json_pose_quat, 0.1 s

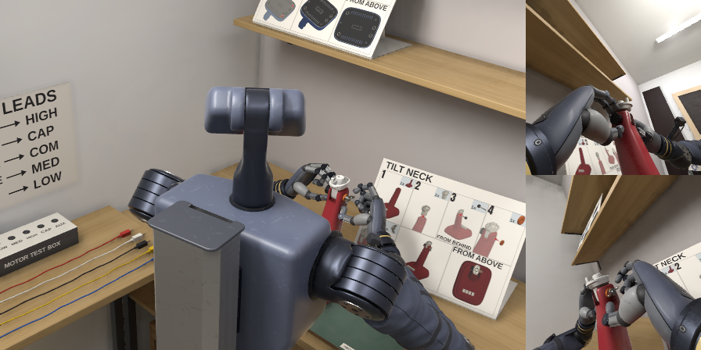R 584 51 243, 20 98 0, 75 -15 64, 26, tips 16 18 108, 17 74 108, 6 44 73, -10 41 64, -22 39 58. L 593 113 246, -20 -98 1, -26 5 -96, 31, tips 16 -24 124, 24 -70 125, 6 -69 125, -10 -41 60, -22 -40 54. Base. Camera -828 -550 1110, 75 46 -47, 54 -84 5
{"right": {"position": [0.584, 0.051, 0.243], "rotation": [0.234, -0.361, -0.608, -0.667], "gripper": 0.026, "thumb": [0.016, 0.018, 0.108], "index": [0.017, 0.074, 0.108], "middle": [0.006, 0.044, 0.073], "ring": [-0.010, 0.041, 0.064], "little": [-0.022, 0.039, 0.058]}, "left": {"position": [0.593, 0.113, 0.246], "rotation": [0.163, 0.023, -0.705, 0.690], "gripper": 0.031, "thumb": [0.016, -0.024, 0.124], "index": [0.024, -0.070, 0.125], "middle": [0.006, -0.069, 0.125], "ring": [-0.010, -0.041, 0.060], "little": [-0.022, -0.040, 0.054]}, "base": [0.000, 0.000, 0.000]}

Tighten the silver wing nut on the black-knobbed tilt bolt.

{"right": {"rotation": [0.231, -0.357, -0.610, -0.669], "gripper": 0.027, "thumb": [0.016, 0.017, 0.107], "index": [0.017, 0.076, 0.107], "middle": [0.006, 0.044, 0.074], "ring": [-0.009, 0.041, 0.066], "little": [-0.021, 0.039, 0.059]}, "left": {"rotation": [0.167, 0.026, -0.705, 0.688], "gripper": 0.032, "thumb": [0.016, -0.023, 0.124], "index": [0.024, -0.069, 0.125], "middle": [0.006, -0.070, 0.125], "ring": [-0.010, -0.039, 0.064], "little": [-0.021, -0.039, 0.058]}}
